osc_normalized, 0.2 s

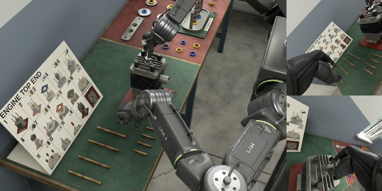R 532 -50 1067, 4 3 -100, 72 -70 0, 8, tips 14 25 104, 13 54 106, 6 37 58, -9 34 51, -18 33 46. L 453 288 1071, 0 0 -100, -96 26 0, 14, tips 13 -20 105, 13 -58 106, 5 -36 62, -8 -34 56, -18 -33 50. Base. Camera 150 930 1954, 26 -63 -73, -92 -38 1

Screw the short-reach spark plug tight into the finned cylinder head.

[0.001, -0.002, 0.004, -0.014, -0.004, 0.515, 0.80, 0.000, 0.000, 0.000, 0.000, 0.000, 0.000, 0.000, -0.003, 0.010, 0.001, 0.006, 0.017, 0.005, -0.001, 0.006, -0.001, 0.002, 0.000, 0.000, 0.000, 0.000, 0.65, 0.000, 0.000, 0.000, 0.000, 0.000, 0.000, 0.000, 0.000, 0.000, 0.000, 0.000, 0.000, 0.000, 0.000, 0.000, 0.000, 0.000, 0.000]
